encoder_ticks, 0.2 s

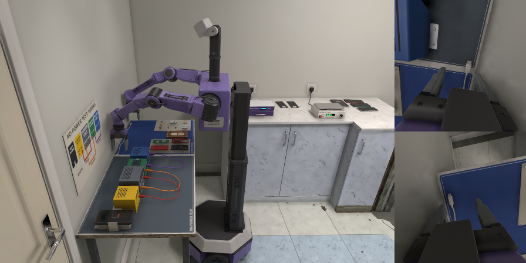R joints 99 17 27 45 -27 -71 117, 659 -331 51, 2 -17 -98, -100 -10 -1, 71. L joints 102 -10 20 48 -12 -72 147, 623 100 53, 1 18 -98, 100 8 2, 69. Torso joints 813. Base. Camera 33 1558 944, 7 -89 -46, -100 -7 0
3173,2238,2359,2562,1742,1244,3382,71,3211,1930,2277,2596,1909,1233,3717,69,813,0,0,2048

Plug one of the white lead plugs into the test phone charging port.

3117,2225,2361,2503,1746,1261,3356,71,3166,1926,2262,2562,1899,1255,3704,69,813,0,0,2048
